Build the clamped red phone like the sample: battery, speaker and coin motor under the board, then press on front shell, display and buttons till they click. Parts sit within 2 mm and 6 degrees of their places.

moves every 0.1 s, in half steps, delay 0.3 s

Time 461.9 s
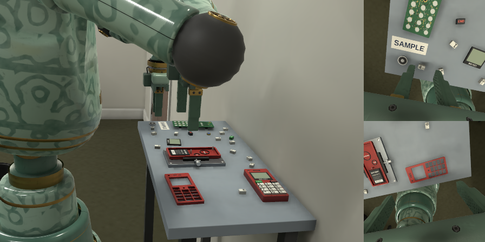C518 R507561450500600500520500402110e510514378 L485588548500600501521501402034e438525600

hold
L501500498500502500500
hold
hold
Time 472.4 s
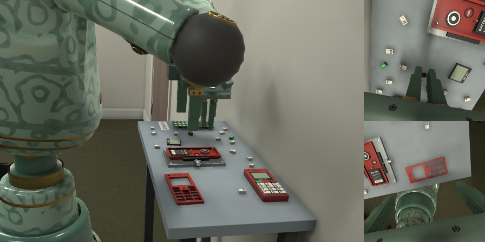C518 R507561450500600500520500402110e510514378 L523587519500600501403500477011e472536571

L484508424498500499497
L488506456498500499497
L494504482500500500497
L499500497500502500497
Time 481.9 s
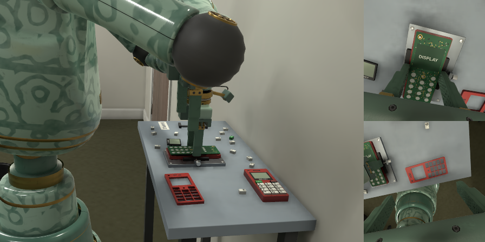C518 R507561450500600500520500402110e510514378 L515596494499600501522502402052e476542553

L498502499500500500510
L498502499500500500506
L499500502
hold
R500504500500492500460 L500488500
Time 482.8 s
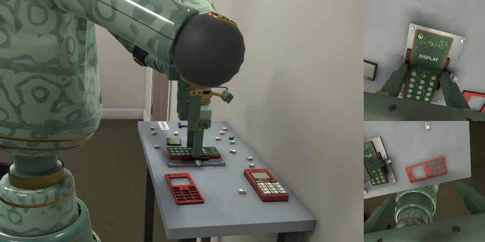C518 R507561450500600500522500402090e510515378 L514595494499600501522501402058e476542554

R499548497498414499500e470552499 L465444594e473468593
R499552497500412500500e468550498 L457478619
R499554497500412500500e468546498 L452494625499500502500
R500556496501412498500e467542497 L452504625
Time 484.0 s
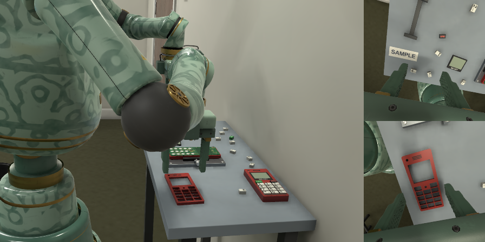C518 R507590448499600499597501523070e495537378 L496578544500600500522500402058e447526597

R498500499
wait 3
R501522503
R501544503503500499500
R499544502
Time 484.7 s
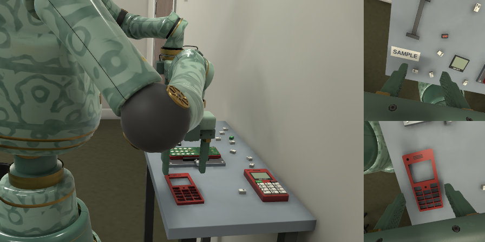C518 R507590448499600499597501525070e495537378 L495578544500600500522500402058e447526597

R500532500
R500518500
R500508500
hold
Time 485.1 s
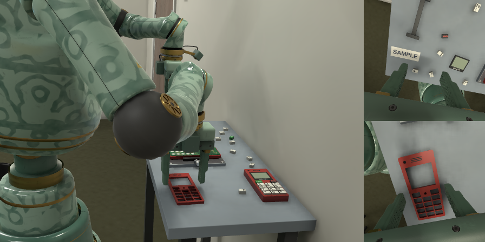C518 R508597448500600500597500525070e492541378 L495578544500600500522500402058e447526597

hold
hold
hold
hold
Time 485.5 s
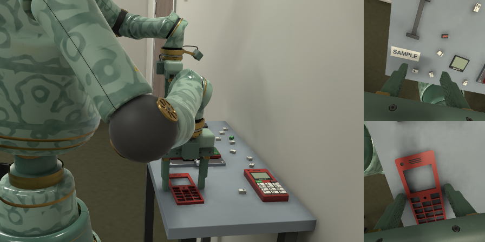C518 R508600449500600500597500525070e491542378 L495578544500600500522500402058e447526597

R498500499500500500494
hold
R500498500500500500494
R500498500
R500500500500500500494
hold
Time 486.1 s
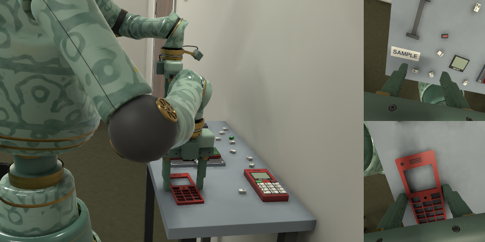C518 R508600448500600500597500525064e491542378 L495578544500600500522500402058e447526597

R498500499500500500494
hold
R500488500
R500468500
R501452507500506500500
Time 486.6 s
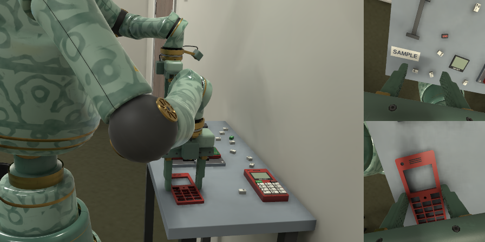C518 R508600448500600501597500525058e491542378 L495578544500600500522500402058e447526597

R502446516500516500500
R504454536500538500500
R509472562499566502500
R511486578499584502500
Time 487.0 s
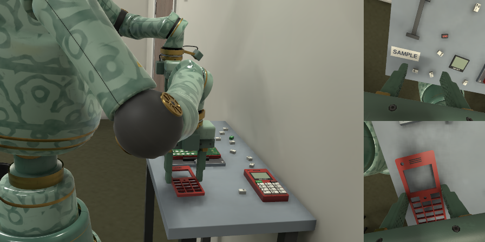C518 R508595449500600501597500524058e493539378 L495578544500600500522500402058e447526597

R511490583500590500500e529506581
R509494582501590498500e523506581
R509500582500590500500e516504580
R509504582502590501500
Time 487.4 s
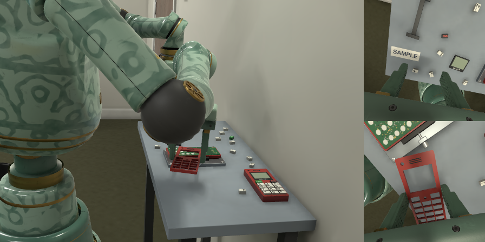C518 R510587461499600500598501479058e501538390 L495578544500600500522500402058e447526597

R509508582503590499500
R508510570501578498500
R506508552500556500500
R505504530502534501500
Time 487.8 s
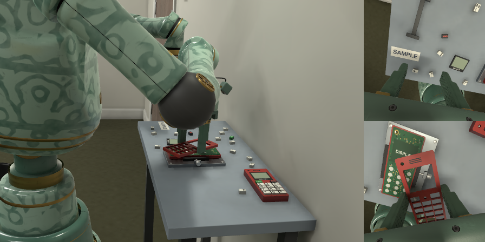C518 R512587479499600499562500422058e505539408 L495578544500600500522500402058e447526597

R500500511503514499500
R500500500501504498500
hold
hold
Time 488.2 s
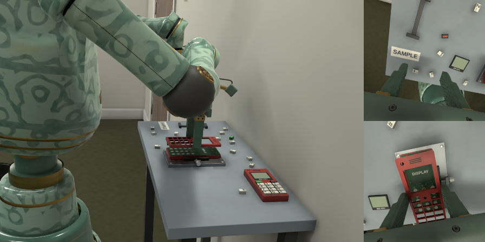C518 R514589491499600500522500402058e506538420 L495578544500600500522500402058e447526597

hold
R500512500
R500524500501500498500
R500522500
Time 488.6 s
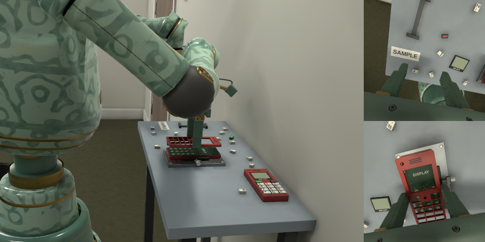C518 R514589491500600500520500402058e506538420 L495578544500600500522500402058e447526597

R500514500
R500510500
R498510499
R498506499
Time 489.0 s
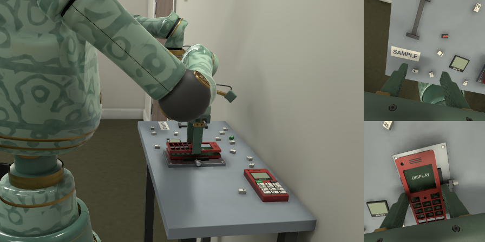C518 R514593491501600500520500402058e504540420 L495578544500600500522500402058e447526597

hold
hold
R498502499500500500510
R498502499500500500505
hold
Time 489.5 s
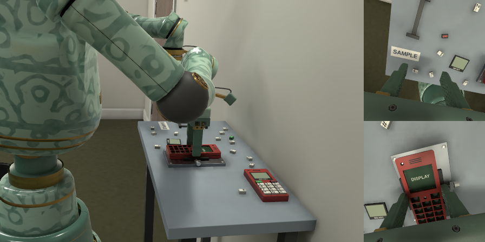C518 R514594491501600500520500402058e503541420 L495578544500600500522500402058e447526597

R500498500 L500498500
R500494500
R500484500
R500482500
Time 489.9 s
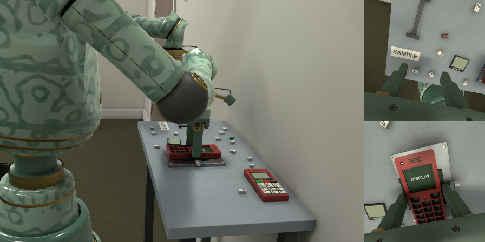C518 R514595491501600500520500402063e503541420 L495578544500600500522500402058e447526597

R500490500499500502500
hold
hold
hold
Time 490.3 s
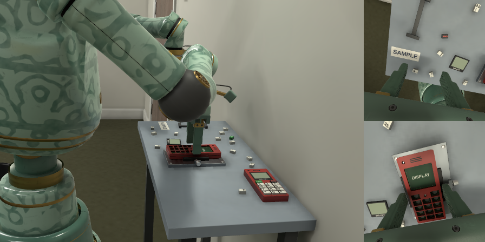C518 R514592491501600500520500402063e504540420 L495578544500600500522500402058e447526597

R498500499500500500460
R498500499500500500460
R500500500500500500460
R501500498500500500488
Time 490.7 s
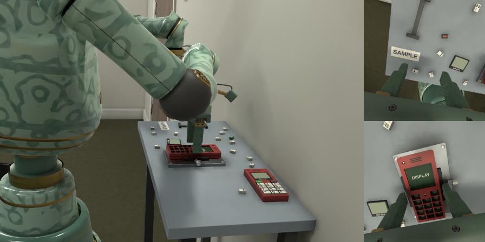C518 R514592491500600500520500402063e504540420 L495578544500600500522500402058e447526597

hold
hold
R498502499
R498508499
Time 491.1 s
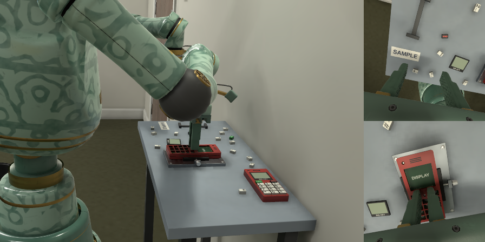C518 R514592491500600500520500402012e504540420 L495578544500600500522500402058e447526597

R500516500e488512502
R500522500
R498528499
hold
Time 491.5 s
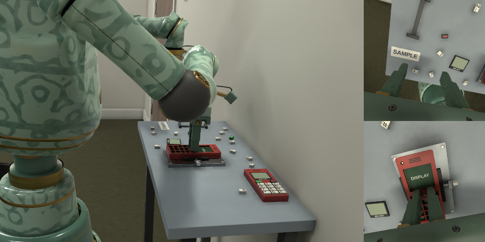C518 R514593491500600500520500402012e504540420 L495578544500600500522500402058e447526597

hold
hold
hold
R500528500
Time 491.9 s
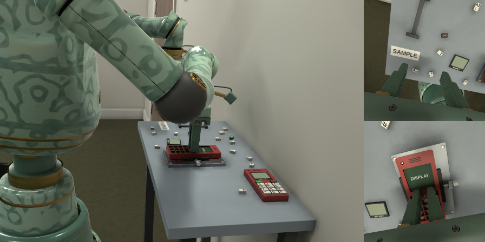C518 R514594491500600500520500402012e503541420 L495578544500600500522500402058e447526597

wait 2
R500494500 L507508479500504500497
R501460498500500500500 L512516451500508500500
R502418484 L518532419502512501500
R502406460 L521546398502514501500
R506434418 L518546410501512498500
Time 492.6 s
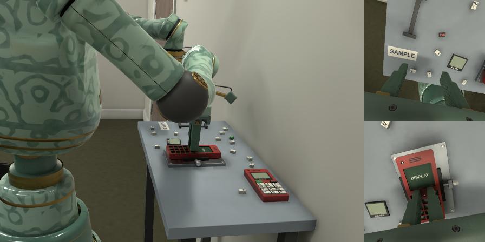C518 R514592491500600500520500402012e504541420 L496579541500600500520500402055e448527596

R510466383e504480387 L513536438501510498500
R508486367e484490372 L507520468
R506496364e469488370
R506506364e453488372
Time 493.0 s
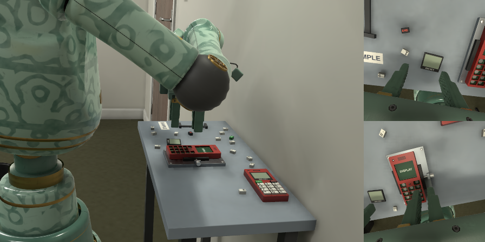C518 R515576478500600500520500402012e510532410 L500589523499600502511502401055e460537582

R507514369e443486381
R505514394e449486409 L498500499
R503510430
R501506466
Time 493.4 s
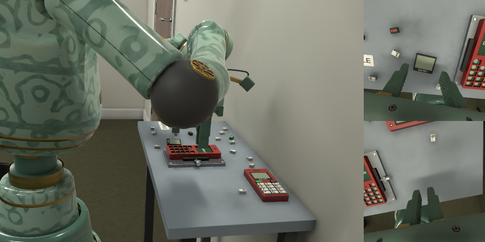C518 R516576449500600501520501402012e504530382 L501590520500600502509502400055e461539578

R500502489
R501500498498500499500
hold
hold
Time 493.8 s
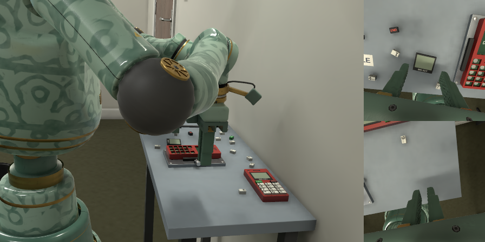C518 R517578436500600501520501402012e495527368 L501590520500600502509502400055e461539579

L499522502
L499544502
L498544499
L499534497
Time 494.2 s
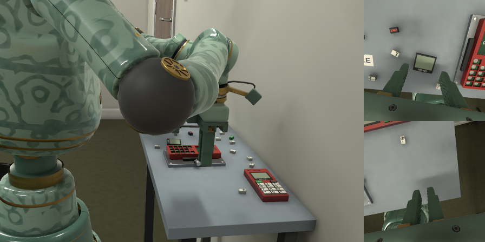C518 R517578436500600500520500402012e495527368 L501591520500600502509502400055e461539579

L500520500
L500508500
hold
hold
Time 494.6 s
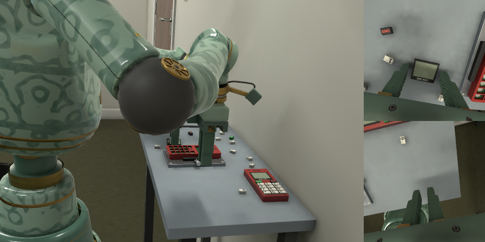C518 R517578436500600500520500402012e495527368 L501600520499600502509502400055e458543577

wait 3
L498500499500500500494
hold
L500498500500500500494
L500498500
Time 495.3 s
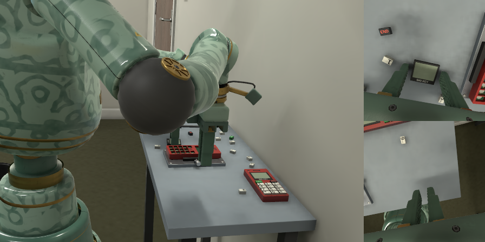C518 R517578436500600500520500402012e495527368 L501600520500600502509502400055e458543576

L500500500500500500494
hold
L498486499e497500501
L497464501
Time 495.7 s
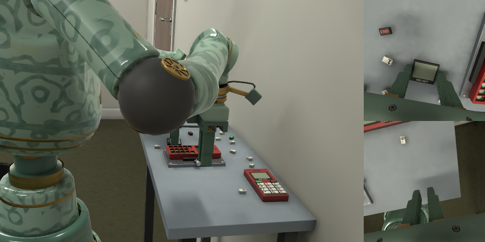C518 R517578436500600500520500402012e495527368 L501600520500600502509502400044e458543576

L504450495
L514448486500498500500
L530458465500494500500
L549474438500492500500
